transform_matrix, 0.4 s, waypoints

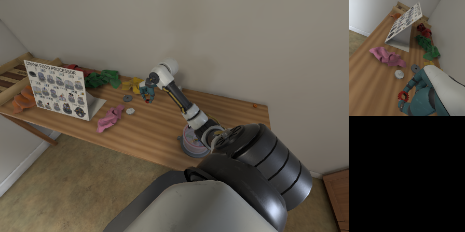R 500 -284 191, -6 18 -98, 96 27 -1, 9, tips 15 29 124, 15 61 125, 7 46 63, -10 43 56, -22 42 51. Base. Head -43 53. Camera 47 -54 690, 44 -41 -80, -68 -73 0
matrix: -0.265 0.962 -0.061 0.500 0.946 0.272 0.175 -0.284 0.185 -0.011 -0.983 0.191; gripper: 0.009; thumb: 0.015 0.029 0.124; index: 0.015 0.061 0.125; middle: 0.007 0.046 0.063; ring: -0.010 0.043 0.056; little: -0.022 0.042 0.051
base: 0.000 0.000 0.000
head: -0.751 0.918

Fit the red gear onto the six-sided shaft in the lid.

matrix: -0.265 0.962 -0.060 0.499 0.946 0.271 0.175 -0.285 0.185 -0.011 -0.983 0.191; gripper: 0.000; thumb: 0.016 0.039 0.122; index: 0.017 0.052 0.122; middle: 0.007 0.045 0.063; little: -0.021 0.041 0.051
base: -0.073 -0.045 0.000
head: -0.749 0.919
